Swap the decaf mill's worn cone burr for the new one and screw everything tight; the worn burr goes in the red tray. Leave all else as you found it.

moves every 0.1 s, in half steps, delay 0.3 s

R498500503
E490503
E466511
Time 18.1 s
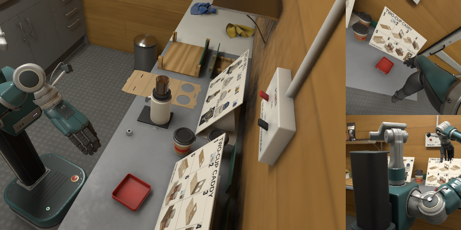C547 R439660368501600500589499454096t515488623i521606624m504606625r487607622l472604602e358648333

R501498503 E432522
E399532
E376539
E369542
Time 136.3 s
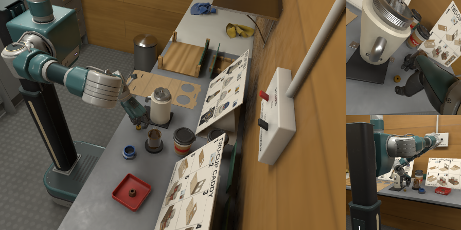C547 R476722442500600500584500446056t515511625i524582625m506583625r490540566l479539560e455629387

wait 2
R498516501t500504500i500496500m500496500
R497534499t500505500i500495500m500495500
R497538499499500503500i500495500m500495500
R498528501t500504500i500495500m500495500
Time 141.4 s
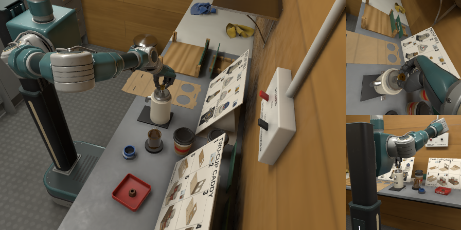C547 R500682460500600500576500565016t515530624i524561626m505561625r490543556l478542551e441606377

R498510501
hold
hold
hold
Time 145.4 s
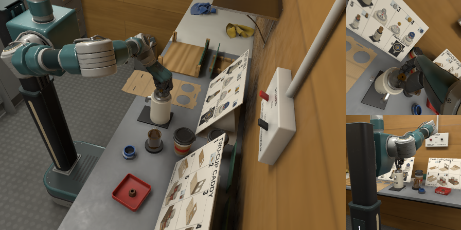C547 R500686460500600501591500458015t514531624i524560625m506561625r490543556l478542551e452607394

R497500504498606501500e532554553
R497500504497608499500e533592534
R497500504498608501500
R497500502498606501500t506527489m499487495e514538538
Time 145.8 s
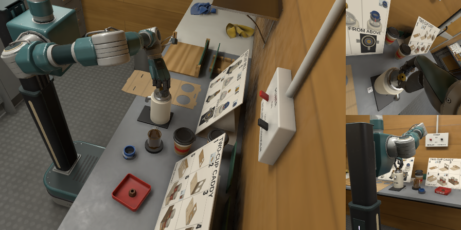C547 R500686460500600500544500410015t514531624i524560625m506561625r490543556l478542551e459609411

R497500502497606499500e506506536
R497500502499608498500e505502525
R499500503499606498500
R498500501500606500500e504534486
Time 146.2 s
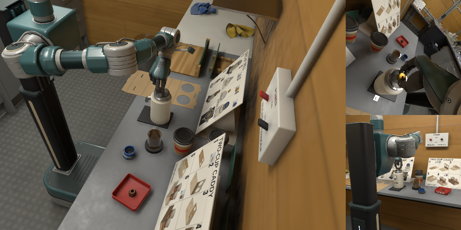C547 R500686460500600500460500408015t515531624i524561625m506561625r490543556l478542551e464622418

R498500501500606500500e502544467
R498500501499606498500e497528454
R497500499499604498500
R496500500499604498500e482500426
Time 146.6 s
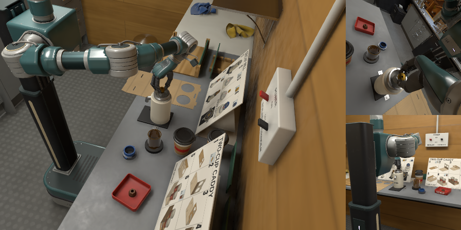C547 R500686460500600499411500454014t517531624i524561626m506560625r490543556l478542551e465625420

R497500502499606498500t502527490m500489495
R496500502499606498500
R496500500499606498500
R496500500499606498500
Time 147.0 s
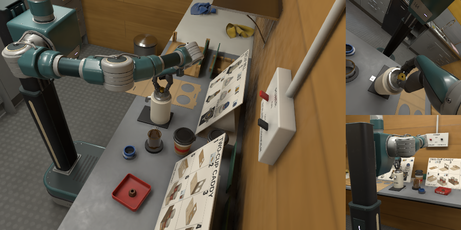C547 R500686460500600499404500529014t517531624i524561625m506560625r490543556l478542551e463628407

R497500502499604498500
R495500503501588497500
R495500503502566499500
R495500503500538500500
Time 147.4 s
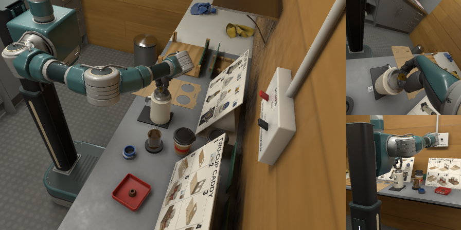C547 R501685460499600499461501592015t516531624i524561625m506560625r490543556l478542551e455626388

R495500503499514498500
hold
hold
R495500503499494498500t502523492i498488496m500491496
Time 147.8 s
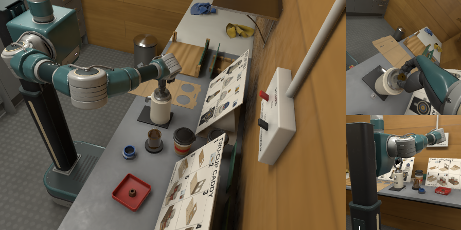C547 R501685460499600500501500600015t515530624i524560625m506560625r490543556l478542551e448620379

R495500503499488498500t501509498i499495499m500497499
R495502503498472501500t500499500i500501500m500501500
R497502502498452501500t500499500i500501500m500501500
R497502502499422498500t500499500i500502500m500501500
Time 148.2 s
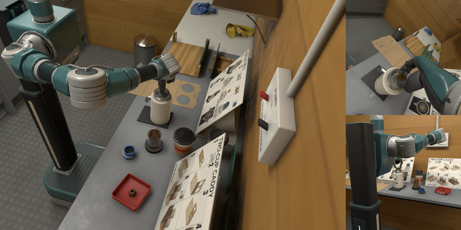C547 R501685460500600501500499600015t515530624i524560625m506560625r490543556l478542551e447620379

R497502502500398500500t500498500i500502500m500502500
R497502504500388500500t500496500i500505500m500505500r500499501l500500501
R499500503500386500500t500491499i500509499m500510499r500498504l500499504
R499498503498384501500t500493500m500508500l501497504
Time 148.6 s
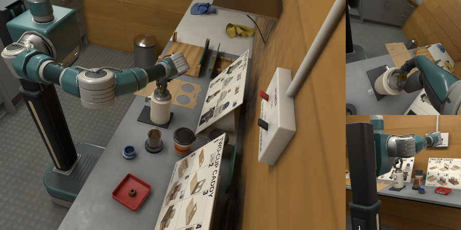C547 R500685460500600500468500595019t515528625i524563626m506562625r490543556l478542551e452625384

R499498503498384501500t500497500r500499506l501499504
R499500503498386501500i500502500
R498500501499386498500m501500500r500500504l500500502
R498498501499384498500t500501500l500500502e506464561
